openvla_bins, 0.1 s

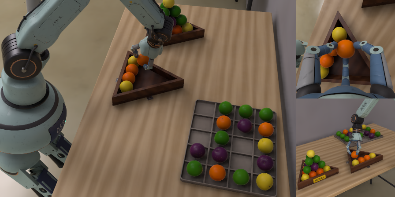R -17 -166 1629, -27 33 91, 92 37 14, 46, tips 0 -31 146, 27 16 146, -27 16 146. Base. Camera 1113, 0 -71 -70

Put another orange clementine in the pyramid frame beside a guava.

129 132 132 128 128 128 57 128 128 128 128 128 128 128 128 128 128 128 128
